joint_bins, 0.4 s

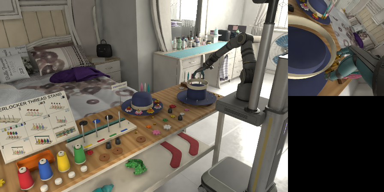R joints 45 31 30 105 31 30 -82, 517 -68 154, 0 0 -100, 82 57 0, 63, tips 13 3 105, 20 77 106, 5 80 105. Torso joints 549. Base. Camera -565 1409 784, 71 -57 -40, -63 -77 -2

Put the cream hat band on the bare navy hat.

131 155 131 128 129 106 111 151 128 128 128 128 128 128 128 128 128 128 128 128 128
